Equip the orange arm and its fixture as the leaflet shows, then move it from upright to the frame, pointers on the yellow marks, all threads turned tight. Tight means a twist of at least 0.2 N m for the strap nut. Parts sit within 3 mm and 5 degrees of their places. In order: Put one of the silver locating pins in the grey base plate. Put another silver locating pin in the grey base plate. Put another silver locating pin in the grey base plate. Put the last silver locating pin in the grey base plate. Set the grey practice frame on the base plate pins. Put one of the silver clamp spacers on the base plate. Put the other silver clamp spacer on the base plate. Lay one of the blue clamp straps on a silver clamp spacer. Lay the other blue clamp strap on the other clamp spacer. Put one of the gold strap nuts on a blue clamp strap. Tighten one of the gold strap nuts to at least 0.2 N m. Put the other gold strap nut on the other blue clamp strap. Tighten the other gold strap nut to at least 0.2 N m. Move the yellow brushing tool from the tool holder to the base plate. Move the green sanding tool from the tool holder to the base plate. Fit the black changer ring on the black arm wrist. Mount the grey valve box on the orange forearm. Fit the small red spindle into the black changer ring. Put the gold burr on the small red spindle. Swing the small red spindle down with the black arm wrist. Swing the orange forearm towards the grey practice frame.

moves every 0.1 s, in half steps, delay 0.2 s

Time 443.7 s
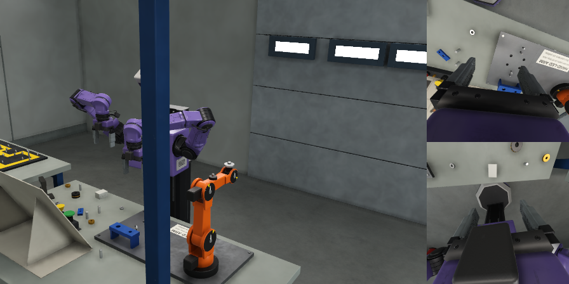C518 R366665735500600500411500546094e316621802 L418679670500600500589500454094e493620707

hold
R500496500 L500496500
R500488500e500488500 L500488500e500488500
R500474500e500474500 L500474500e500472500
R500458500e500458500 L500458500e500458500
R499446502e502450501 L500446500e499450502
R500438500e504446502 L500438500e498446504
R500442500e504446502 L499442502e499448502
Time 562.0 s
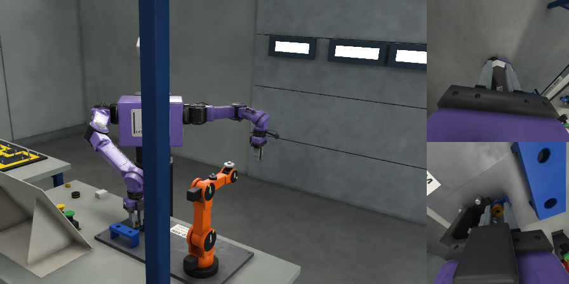C518 R425720632500600499409500458027e371634689 L563681739499600500452500412026e539635819

R499498502500642500500e511484500
R499498502500642500500
R499498502500642500500
R499498502500642500500e514484502
R499498502500642500500
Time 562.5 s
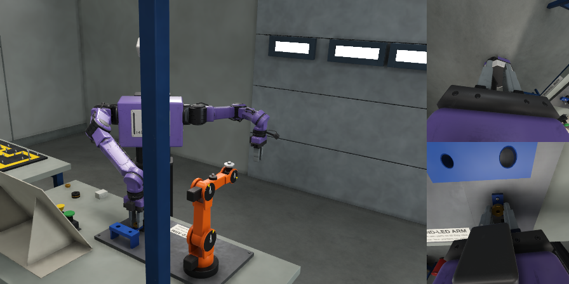C518 R425720632500600500416500554027e373632689 L562681739499600500452500412026e539636819

R499498502500634500500
R500498500500592500500
R500498500500546500500
hold
hold
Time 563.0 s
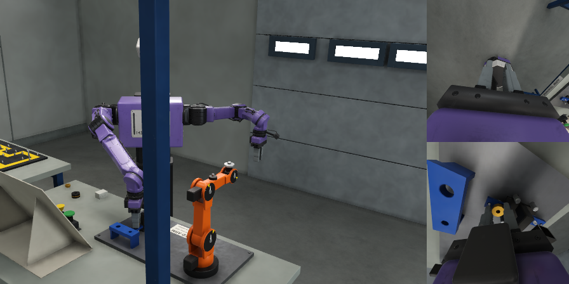C518 R425720632500600500505500600027e377628690 L563681739499600500452500412026e539636819

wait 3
R500496500
hold
hold
R500496500500452500510e490506498
R500496500500404500500
R500496500500368500500e481518494
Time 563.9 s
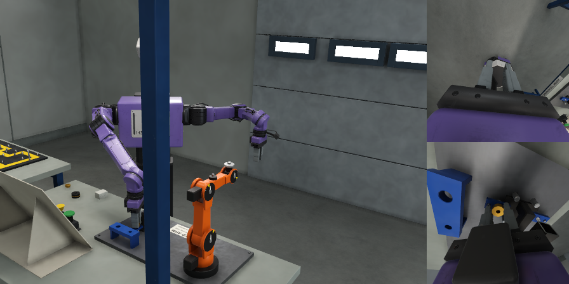C518 R425720632500600500501500600032e377628690 L563681739499600500452500412026e539636819

R497500501500362500500
R499502502500362500500
R500502500500362500500e488520497
R500502500500362500500
R500500500500362500500
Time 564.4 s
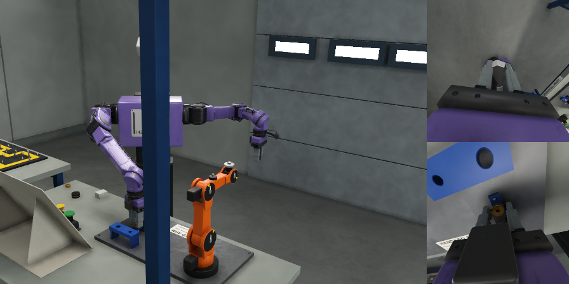C518 R425720632500600500414500551037e373631689 L562681739499600500452500412026e539635819

R498498499500362500500e487516499
R499500502500362500500
R500500500500362500500
R500502500500362500500e491518501
R500500500500362500500
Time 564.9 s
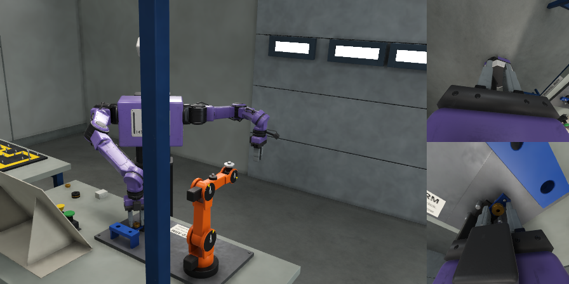C518 R425720632500600500415500448037e371635689 L562681739499600500452500412026e539635819

R500500500500362500500
R500498500500362500500e490516503
R500500500500362500500
R500500500500362500500
R500500500500362500500e495516502
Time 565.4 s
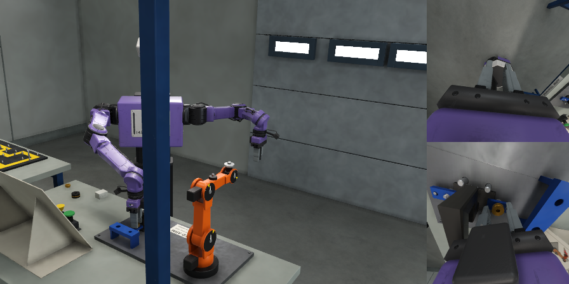C518 R425719632500600500506500400037e369639689 L563681739499600500452500412026e539636819

R500500500498362499500
R499500502500362500500
R500500500500362500500e494514504
R500500500500362500500
R500502500500362500500
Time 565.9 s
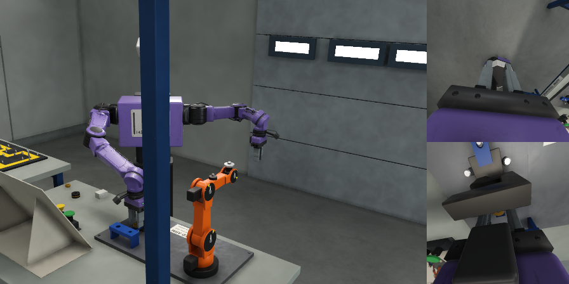C518 R425719632500600500591500458037e368642689 L562681739499600500452500412026e539636819

R500500500500362500500e497514503
R500500500500362500500
R500500500501370498500
R498498499501410498500
R500500500500464500479
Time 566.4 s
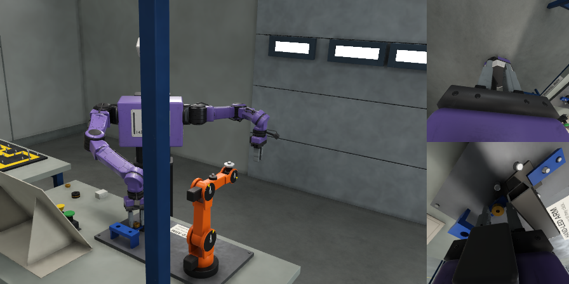C518 R425720632500600500581500559037e368645690 L563681739499600500452500412026e539636819

R500500500500536500500e500500500
R500500500500592500500
R500500500500626500500e501494498
R500500500500638500500
R500500500500638500500
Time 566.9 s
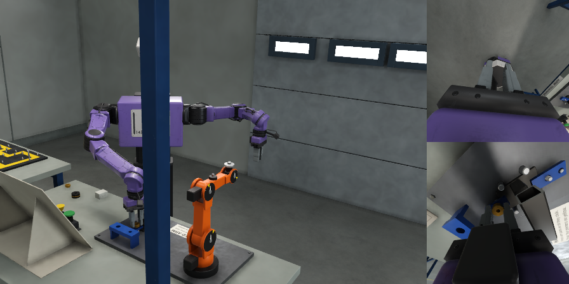C518 R425719632500600500593500536026e368644690 L563681739499600500452500412026e539636819

R500500500500640500500e503488497
R500500500500638500500
R500500500500638500500
R500500500500638500500e503488499
R500500500499638502500
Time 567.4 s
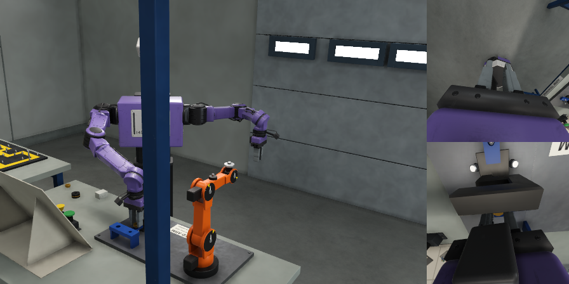C518 R425720632501600500576500435026e368641689 L562681739499600500452500412026e539636819

R498500499500638500500
R498500499500638500500e508488497
R498500499500638500500
R498500499500638500500
R498500499500638500500e509484499
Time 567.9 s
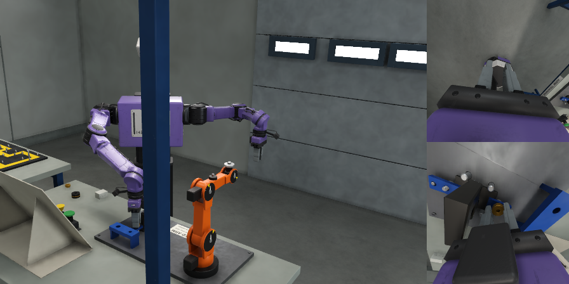C518 R425720632500600500479500402026e369638689 L563681739499600500452499412026e539636819

R500500500500640500500
R500500500500640500500
R500500500500638500500e510484502
R499500502500638500500
R499498502500638500500e509486499
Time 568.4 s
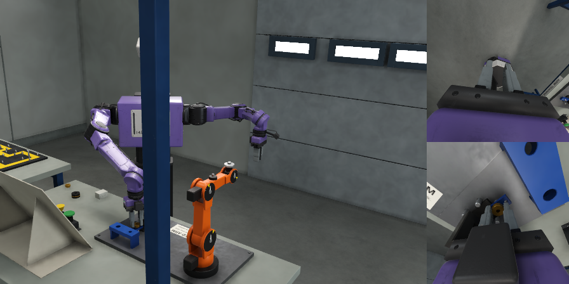C518 R425720632500600500404500473026e371634689 L562681739499600500452500412026e539636819

R499498502500638500500
R499498502500638500500
R500498500500638500500e511484505
R500498500500638500500
R500498500500638500500
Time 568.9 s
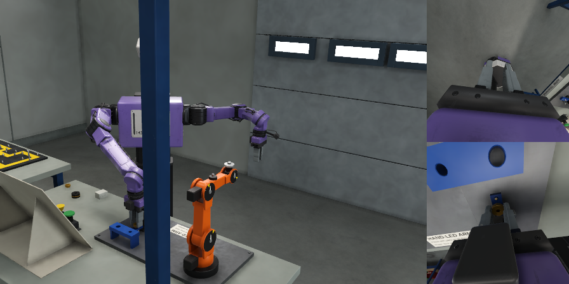C518 R425720632500600500431500572026e374631689 L563681739499600500452500412026e539636819

R500498500500630500500e512488503
R500498500500590500500
R500498500500544500500
R500498500500512500500
hold
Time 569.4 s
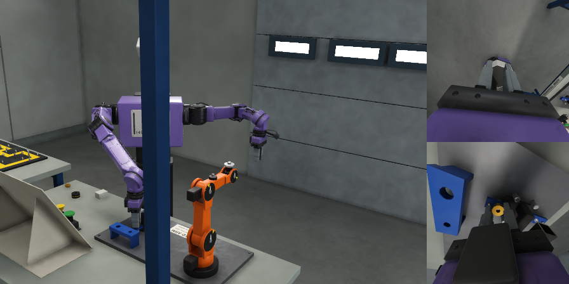C518 R425720632500600500505500600026e376629690 L562681739499600500452500412026e539636819

hold
R500498500500454500510
R500498500500408500500
R497500501500374500500
R499500502500368500500e483516495
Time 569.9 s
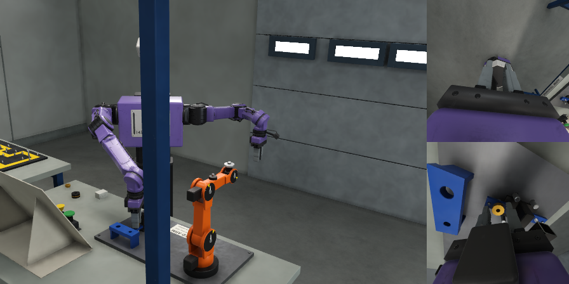C518 R425719632500600500483500599036e376629690 L563681739499600500452500412026e539636819

R499502502500368500500
R500500500500368500500
R498500499500368500500
R500500500500368500500e488520497
R500500500500370500500
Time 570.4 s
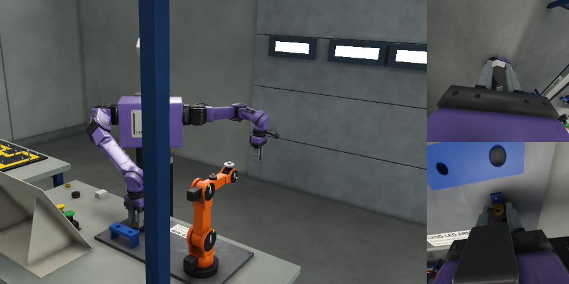C518 R425719632500600500407500536036e373632689 L562681739499600500452500412026e539636819

R500500500500370500500
R500500500500368500500
R500500500500368500500e492520499
R500500500500368500500
R498502499500370500500
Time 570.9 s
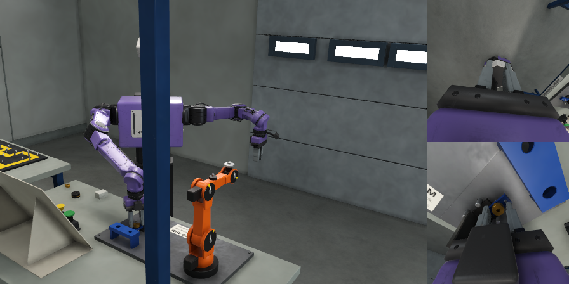C518 R425719632500600500421500439036e370636689 L563681739499600500452500412026e539636819

R500500500500368500500
R500500500500368500500e493520501
R500500500500368500500
R499502502500370500500
R498500499498368499500
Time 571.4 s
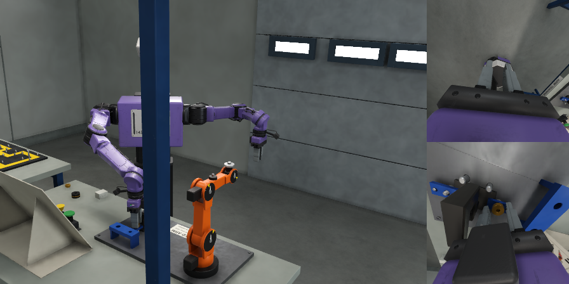C518 R425720632500600500511500401036e369640689 L563681739499600500452499412026e539636819

R500500500500368500500e494514504
R500500500500368500500
R502500501500370500500
R502500501500368500500e496514505
R500500500498368499500
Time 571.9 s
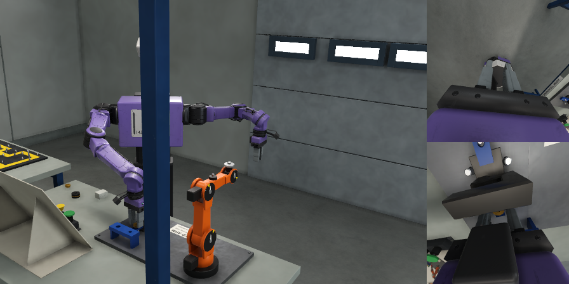C518 R425720632500600500586500449036e368642689 L562681739499600500452500412026e539636819

R498500499500368500500
R498500499500376500500
R500498500500414500500e500508500
R500500500500466500480
R500500500500536500500
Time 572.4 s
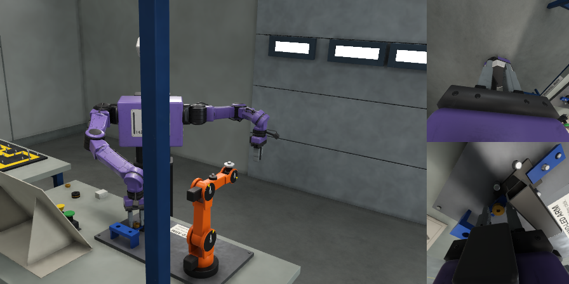C518 R425719632500600500587500550036e368645690 L562681739499600500452500412026e539635819

R500500500500588500500
R500500500500620500500e500492500
R500500500500630500500
R500500500500632500500
R500500500500632500500e500488500
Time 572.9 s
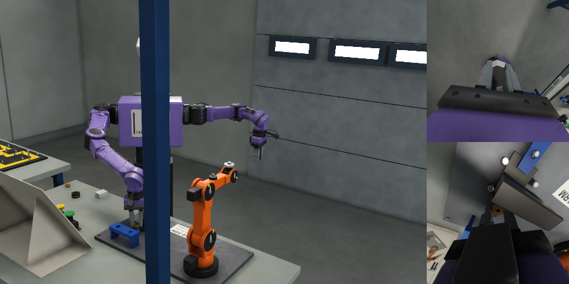C518 R425720632500600500600500493026e368644689 L563681739499600500452500412026e539636819

R500500500500632500500
R500500500500632500500
R500500500500632500500e500486500
R500500500500632500500
R500500500500632500500
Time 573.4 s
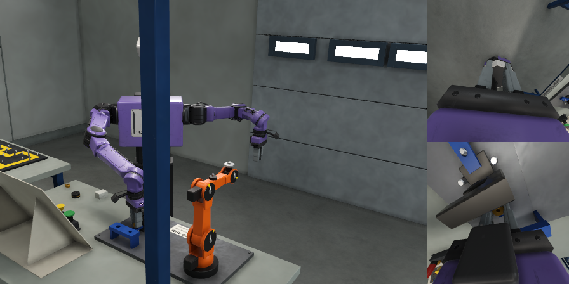C518 R425720632500600500545500411026e369640689 L562681739499600500452500412026e539636819

R500500500500632500500e504486500
R500500500499632502500
R500500500499632502500
R500498500500632500500e504488500
R500498500500632500500
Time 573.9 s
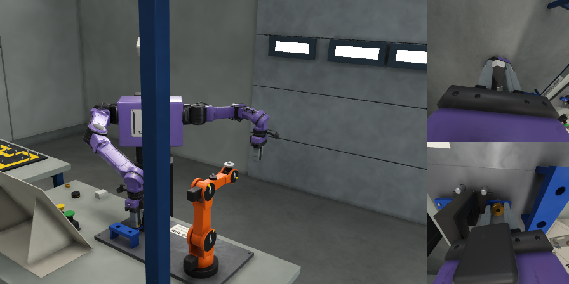C518 R425720632500600500447500416026e370637689 L562681739499600500452500412026e539635819

R500498500500632500500
R500498500500632500500
R500498500500632500500e508484501
R500498500500632500500
R500498500499632502500
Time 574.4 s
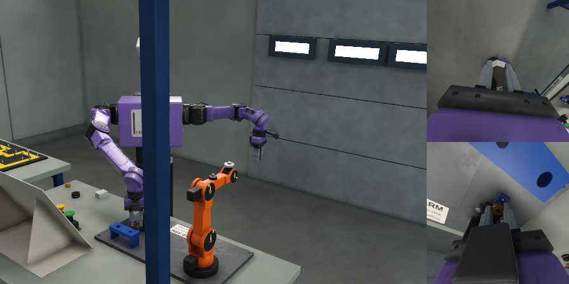C518 R425720632500600500400500502026e372634689 L563681739499600500452500412026e539636819

R500498500499632502500e512482503
R500498500499632502500
R500498500500632500500
R500498500500630500500e512486503
R500498500500624500500
